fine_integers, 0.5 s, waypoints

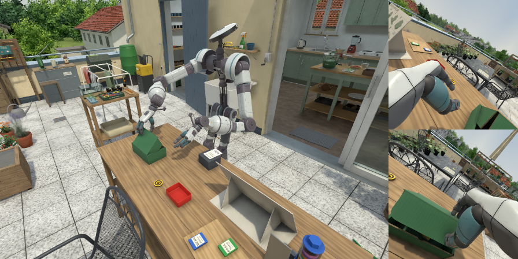R 817 -9 164, 9 -1 -100, 100 -1 9, 58, tips 22 19 153, 30 96 154, 6 98 154. L 751 280 158, 71 -48 -52, -56 -83 -1, 16, tips 22 -33 153, 23 -84 155, 9 -55 93. Base. Camera 1426 1260 934, -57 -66 -49, -75 66 -2
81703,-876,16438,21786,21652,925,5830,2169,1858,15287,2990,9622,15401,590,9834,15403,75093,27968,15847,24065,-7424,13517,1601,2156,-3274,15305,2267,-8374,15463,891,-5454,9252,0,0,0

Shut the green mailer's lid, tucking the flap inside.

82045,-861,16093,21363,21236,1794,3815,2162,2483,15279,2990,9012,15422,593,9463,15393,75113,27957,15813,24073,-7424,13513,1593,2137,-3319,15273,2259,-8384,15499,888,-5461,9271,1,-10,-2
